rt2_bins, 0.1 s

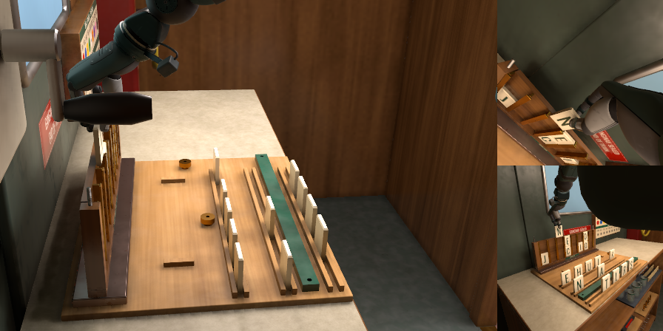R 284 761 239, 24 3 -97, -1 100 3, 0, tips 16 38 124, 17 56 125, 6 45 62. Base. Camera -624 669 597, 89 -15 -43, -15 -99 3

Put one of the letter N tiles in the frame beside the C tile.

0 128 128 126 128 128 128 255 128 128 128 128 128 128 128 128 128 128 128 128
